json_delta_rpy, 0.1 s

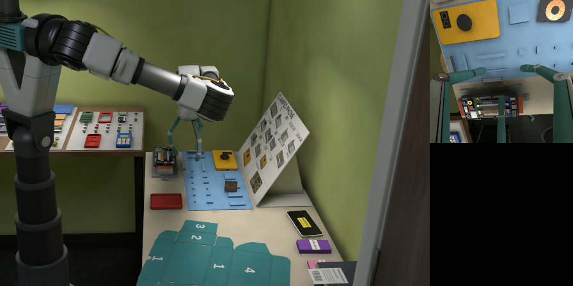R 518 -217 878, 9 0 -100, -99 -5 -9, 83, tips 0 -42 200, 45 26 200, -43 25 200. Base. Camera -912 -1261 1677, 77 50 -39, 56 -82 4

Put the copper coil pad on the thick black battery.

{"arm": {"position": {"x": -1.5, "y": -10.7, "z": -0.7}, "rotation": {"roll": 0.3, "pitch": 0.6, "yaw": -3.8}, "grip": 0.38, "index": {"index_x": -3.3, "index_y": -2.1, "index_z": 0.0}, "middle": {"middle_x": 3.2, "middle_y": -1.9, "middle_z": 0.0}}}
